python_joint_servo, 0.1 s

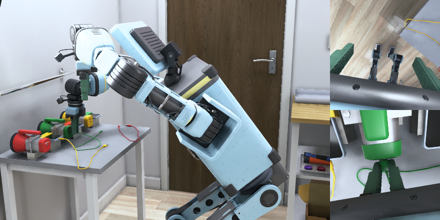R joints 140 50 -101 94 -85 87 -119, 581 -307 64, 6 -2 -100, -31 -95 0, 14. L joints 163 23 -88 82 -58 109 -114, 491 106 322, 0 0 -100, 0 -100 0, 110. Torso joints 241. Base. Camera 381 1585 621, -11 -96 -24, -99 12 -1
right.servo_j([2.442, 0.879, -1.762, 1.644, -1.489, 1.514, -2.073])
right.gripper.move(0.014)
left.servo_j([2.839, 0.402, -1.531, 1.438, -1.016, 1.906, -1.998])
left.gripper.move(0.110)
torso.move(0.241)
base.move(0.000, 0.000, 0.000)

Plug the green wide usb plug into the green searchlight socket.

right.servo_j([2.437, 0.882, -1.764, 1.645, -1.497, 1.506, -2.074])
right.gripper.move(0.000)
left.servo_j([2.839, 0.401, -1.531, 1.436, -1.017, 1.906, -1.998])
